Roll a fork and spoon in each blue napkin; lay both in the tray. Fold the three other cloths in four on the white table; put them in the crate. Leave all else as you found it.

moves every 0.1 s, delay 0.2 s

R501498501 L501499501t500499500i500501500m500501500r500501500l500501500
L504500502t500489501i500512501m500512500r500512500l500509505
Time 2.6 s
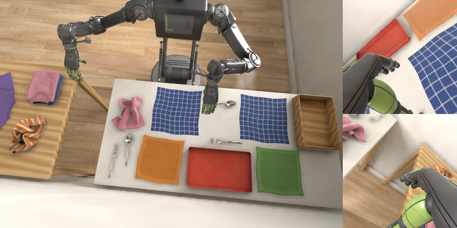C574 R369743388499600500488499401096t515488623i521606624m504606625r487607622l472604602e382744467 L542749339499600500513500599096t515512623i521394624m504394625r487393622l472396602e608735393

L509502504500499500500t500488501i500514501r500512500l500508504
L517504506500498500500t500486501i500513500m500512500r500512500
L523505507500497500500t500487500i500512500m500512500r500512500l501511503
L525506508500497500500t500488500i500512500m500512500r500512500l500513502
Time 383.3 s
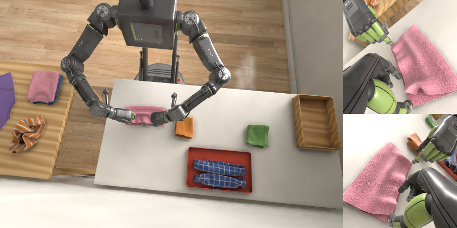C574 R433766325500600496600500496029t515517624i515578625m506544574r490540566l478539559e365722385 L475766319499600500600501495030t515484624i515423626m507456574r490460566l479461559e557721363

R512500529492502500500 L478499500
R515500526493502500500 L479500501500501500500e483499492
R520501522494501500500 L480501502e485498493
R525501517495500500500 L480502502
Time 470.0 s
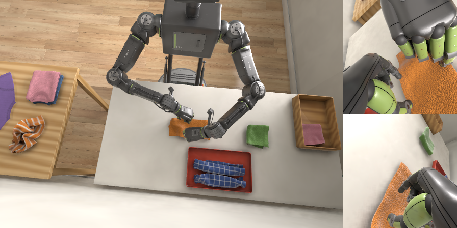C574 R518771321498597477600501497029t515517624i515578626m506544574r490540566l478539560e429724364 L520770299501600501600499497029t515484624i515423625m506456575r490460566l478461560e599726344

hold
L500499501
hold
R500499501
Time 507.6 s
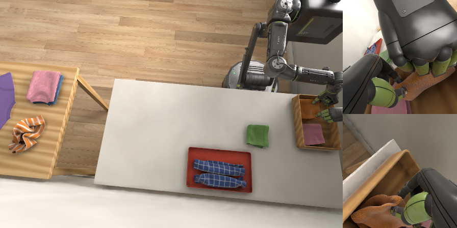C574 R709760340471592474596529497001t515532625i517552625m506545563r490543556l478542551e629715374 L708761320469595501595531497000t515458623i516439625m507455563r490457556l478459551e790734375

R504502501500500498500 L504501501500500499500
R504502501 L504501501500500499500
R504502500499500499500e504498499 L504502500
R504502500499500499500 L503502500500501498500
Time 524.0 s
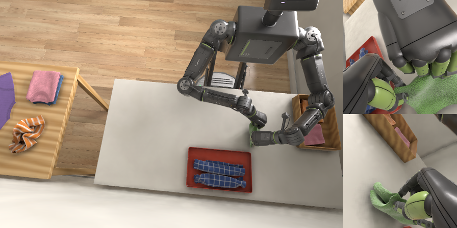C574 R610754308505596472598491485000t514542624i515562625m507545563r490543556l478542551e518725352 L607754289507600499599493484002t513468625i517448626m507455563r490457556l478458551e684721330

R499485502500500505500 L500485501500500505500
R500491501500500503500 L500491502
R500495501 L500495502
R499498501
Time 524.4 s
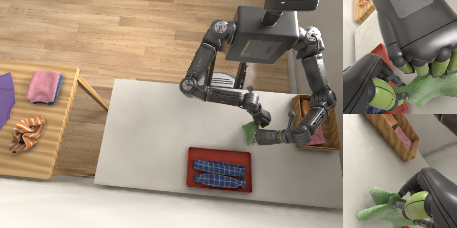C574 R610748308498596473599498485000t514542624i515561625m507545563r490543556l478542551e520720350 L607748289500600499599500484001t513468625i516448626m507455563r490457556l478458551e685721330

R499499501
hold
hold
hold
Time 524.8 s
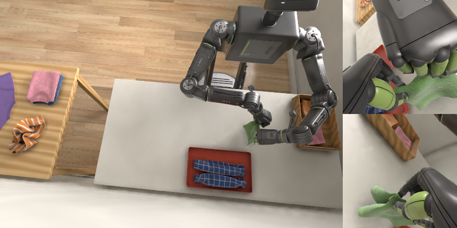C574 R610747308497596473599499485000t514542624i515561625m507545563r490543556l478542551e520720349 L607747289500600499599500484001t513468625i516448626m507455563r490457556l478458551e685720330

L499499501
hold
hold
hold
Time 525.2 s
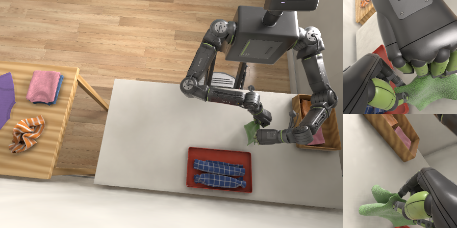C574 R610747308497596473599499485000t514542624i515561625m507545563r490543556l478542551e520720349 L607747289500600499599500484001t513468625i516448626m507455563r490457556l478458551e685720330

hold
hold
hold
hold
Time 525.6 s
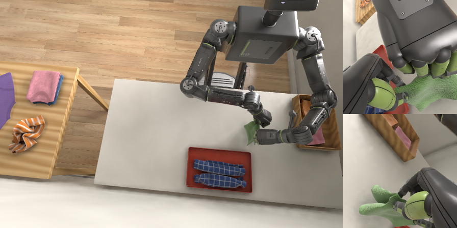C574 R610747308497596473599499485000t514542624i515561625m507545563r490543556l478542551e520720349 L607747289500600499599500484001t513468625i516448626m507455563r490457556l478458551e685720330

hold
hold
hold
hold
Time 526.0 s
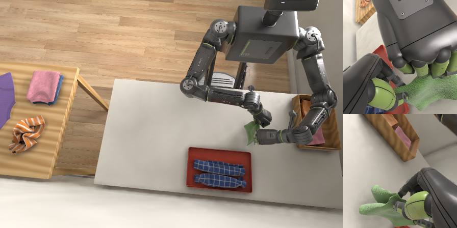C574 R610747308497596473599499485000t514542624i515561625m507545563r490543556l478542551e520720349 L607747289500600499599500484001t513468625i516448626m507455563r490457556l478458551e685720330

hold
hold
hold
hold
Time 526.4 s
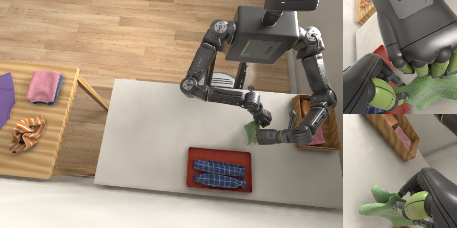C574 R610747308497596473599499485000t515542624i515561625m507545563r490543556l478542551e520720349 L607747289500600499599500484001t513468625i516448626m507455563r490457556l478458551e685720330

hold
hold
hold
hold
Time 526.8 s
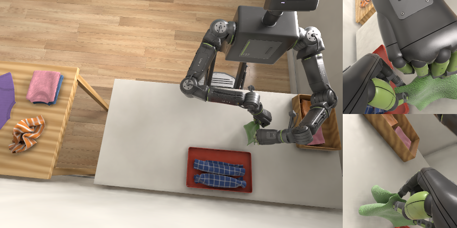C574 R610747308497596473599499485000t515542624i515561625m507545563r490543556l478542551e520720349 L607747289500600499599500484001t513468625i516448626m507455563r490457556l478458551e685720330

hold
hold
hold
hold
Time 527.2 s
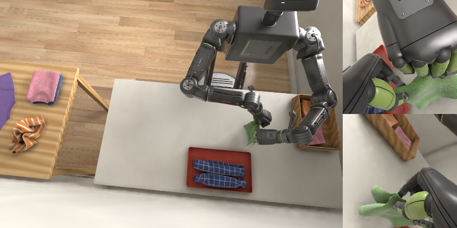C574 R610747308497596473599499485000t515542624i515561625m507545563r490543556l478542551e520720349 L607747289500600499599500484001t513468625i516448626m507455563r490457556l478458551e685720330

R496495501500500503500 L496495502501499503500
R492490502501499505500 L493491502501499506500e500500500
R488485503501499508500 L489486502501499509500e499499499
R485482503501499511500 L485483502501499510500
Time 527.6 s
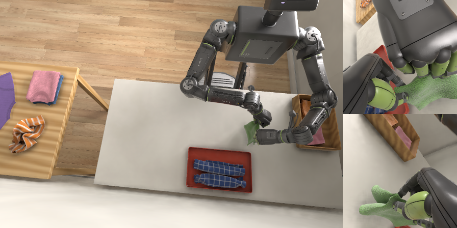C574 R609746308495596473599500485000t515542624i515561625m507545563r490543556l478542551e520719349 L606746290498600500599502485001t513468625i516448626m507455563r490457556l478458551e685721330

R483482503501499512500 L483483503502499511500
R481483503501499512500 L481484503502499512500
R480484503501499512500 L481485503501499512500
R480486503501499511500 L481486503501499512500
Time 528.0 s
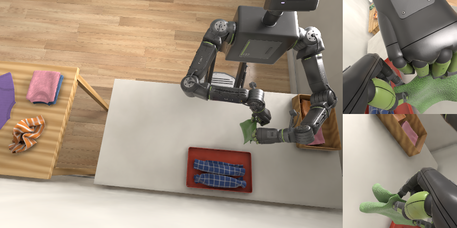C574 R603740309482595475598515487000t515542624i515561625m507545563r490543556l478542551e520711347 L600740290484599502598516486001t513467625i516447626m507455563r490457556l478458551e684721330

R483489503501499509500 L484489503501499510500
R488492502501499507500 L488492502501499507500
R494495502 L494495502
hold
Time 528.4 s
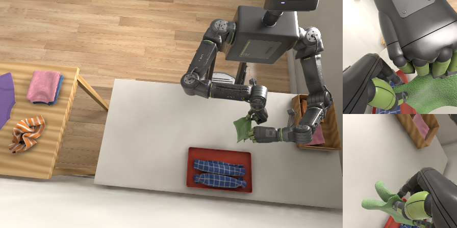C574 R593734310467591476594531489000t515542624i516561625m507545563r490543556l478542551e520703347 L591734292467594504594533489001t513467625i516447626m507455563r490457556l478458551e681724330

L500499501
hold
hold
B500501500
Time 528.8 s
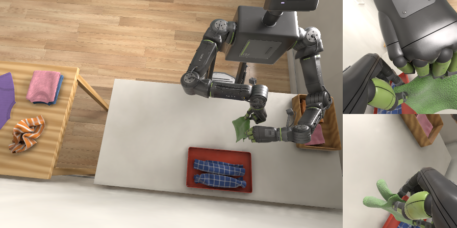C574 R592733311466591476594533489000t515541624i516561625m507545563r490543556l478542551e520703347 L590733292466594505593535489001t513466625i516447626m507455563r490457556l478458551e681725330

B499506500
R500499501 B498516500
R502499501500500501500 B497526500
B496536500
